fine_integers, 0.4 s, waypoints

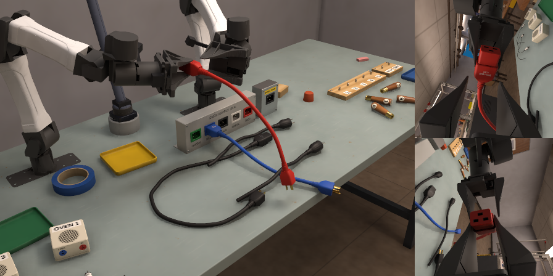R 323 33 297, 34 93 -15, 10 12 99, 33. L 340 68 291, 49 -87 3, -10 -9 -99, 51. Camera 1220 -617 713, -68 54 -49, 63 78 -3
32325,3298,29668,4515,21986,19134,3316,33968,6787,29056,-6371,19161,-20468,5116

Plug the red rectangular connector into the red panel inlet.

32327,3295,29658,4500,21987,19125,2316,34565,4228,29215,-6380,19045,-20613,5115
